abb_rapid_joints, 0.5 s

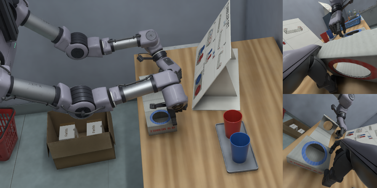R joints 45 -11 51 27 -87 -75, 619 -59 52, 1 -1 -100, 12 99 -1, 33, tips 15 13 111, 24 79 112, 5 44 74, -11 40 66, -27 37 59. L joints 36 5 55 57 -71 -60, 629 146 14, 1 -37 -93, -60 74 -30, 33, tips 16 -14 111, 24 -80 112, 5 -43 74, -11 -40 66, -27 -38 59. Torso joints 490. Base. Camera 537 -1281 1253, -2 75 -66, 99 -8 -12
T_ROB_R: MoveAbsJ [45.4,-11.3,50.8,27.2,-86.8,-74.7], vmax, fine, tool0;
T_ROB_R: g_MoveTo 33.1;
T_ROB_R: Set_thumb [15.0,13.4,111.2];
T_ROB_R: Set_index [23.8,79.5,112.1];
T_ROB_R: Set_middle [5.0,43.7,74.1];
T_ROB_R: Set_ring [-11.3,40.2,66.1];
T_ROB_R: Set_little [-27.0,37.4,59.1];
T_ROB_L: MoveAbsJ [36.0,4.6,55.4,57.0,-71.4,-60.2], vmax, fine, tool0;
T_ROB_L: g_MoveTo 33.0;
T_ROB_L: Set_thumb [15.7,-13.7,111.2];
T_ROB_L: Set_index [23.9,-79.9,112.1];
T_ROB_L: Set_middle [5.0,-43.4,74.0];
T_ROB_L: Set_ring [-11.3,-40.1,65.9];
T_ROB_L: Set_little [-27.1,-37.7,59.1];
Set_torso [489.7];
Set_base [0.0,0.0,0.0];

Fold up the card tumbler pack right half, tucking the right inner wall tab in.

T_ROB_R: MoveAbsJ [44.8,-11.6,50.5,25.9,-86.1,-74.9], vmax, fine, tool0;
T_ROB_R: g_MoveTo 37.4;
T_ROB_R: Set_thumb [15.2,13.0,111.3];
T_ROB_R: Set_index [24.8,87.3,115.0];
T_ROB_R: Set_middle [5.0,43.6,73.7];
T_ROB_R: Set_ring [-11.5,39.9,65.4];
T_ROB_R: Set_little [-27.5,38.1,58.7];
T_ROB_L: MoveAbsJ [34.6,3.3,60.2,55.1,-72.5,-56.9], vmax, fine, tool0;
T_ROB_L: g_MoveTo 33.4;
T_ROB_L: Set_thumb [15.8,-13.6,111.2];
T_ROB_L: Set_index [23.9,-79.7,112.9];
T_ROB_L: Set_middle [5.0,-43.4,74.2];
T_ROB_L: Set_ring [-11.4,-40.1,66.0];
T_ROB_L: Set_little [-27.1,-37.7,58.6];
